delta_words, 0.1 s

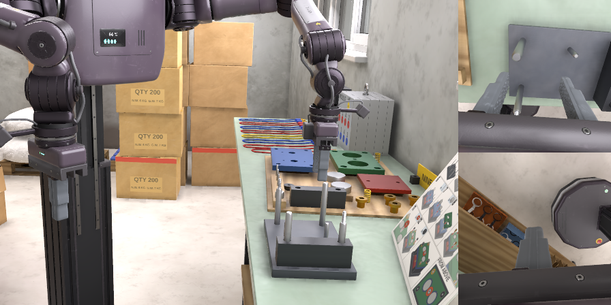R -276 320 777, 0 100 0, -73 0 69, 0. L 222 325 1088, 0 100 -1, -2 -1 -100, 62. Base. Camera 491, 1 26 97, 100 -3 0

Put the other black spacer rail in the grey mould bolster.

R right 0 open 1 L right 10 down 2 away 53 tipaway 0 B500500500
